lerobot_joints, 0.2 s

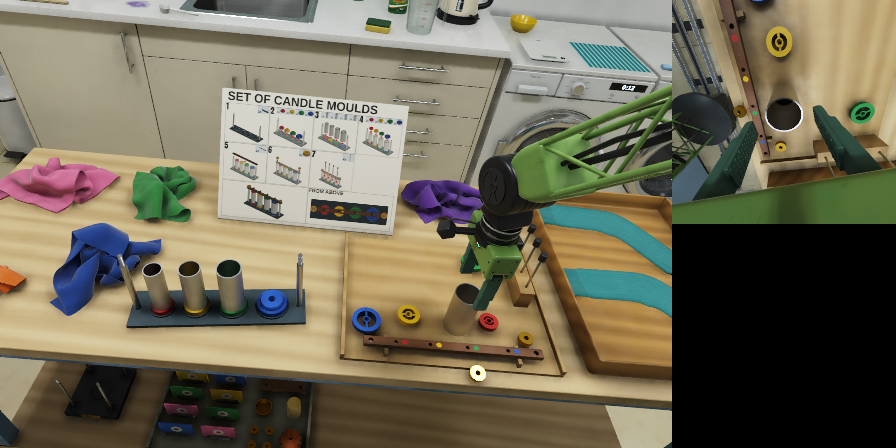R joints 12 32 108 0 40 -76, 782 -148 128, 0 0 -100, 90 -43 0, 74. Torso joints 570. Base. Camera 475 374 760, 60 -41 -68, -50 -86 8
{"j1.pos": 11.6, "j2.pos": 32.0, "j3.pos": 107.8, "j4.pos": 0.2, "j5.pos": 40.2, "j6.pos": -76.0, "grip.pos": 71, "t1.pos": 570.0, "forward.pos": 0.0, "left.pos": 0.0, "turn_left.pos": 0.0}

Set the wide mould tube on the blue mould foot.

{"j1.pos": 11.6, "j2.pos": 33.0, "j3.pos": 108.4, "j4.pos": 0.2, "j5.pos": 38.6, "j6.pos": -76.0, "grip.pos": 71, "t1.pos": 570.0, "forward.pos": 0.0, "left.pos": 0.0, "turn_left.pos": 0.0}
